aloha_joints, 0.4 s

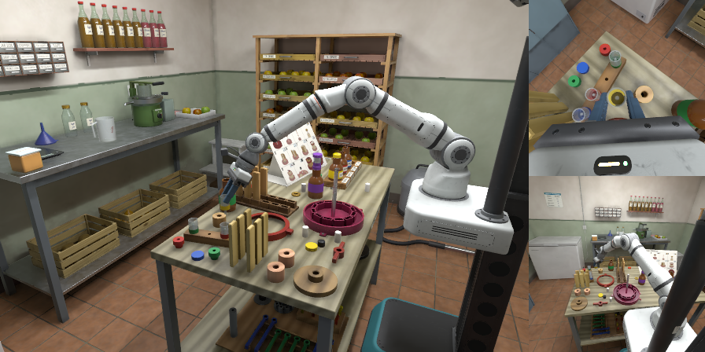R joints -27 55 68 21 27 146, 750 393 146, 38 38 -85, 71 -71 0, 33. Torso joints 518. Base. Camera 135 1318 647, 42 -84 -35, -90 -45 0
[-0.471, 0.962, 1.189, 0.372, 0.480, 2.540, 0.30, 0.518, 0.000, 0.000, 0.000]

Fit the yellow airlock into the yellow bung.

[-0.357, 0.753, 1.478, 0.534, 0.453, 2.282, 0.22, 0.518, 0.000, 0.000, 0.000]
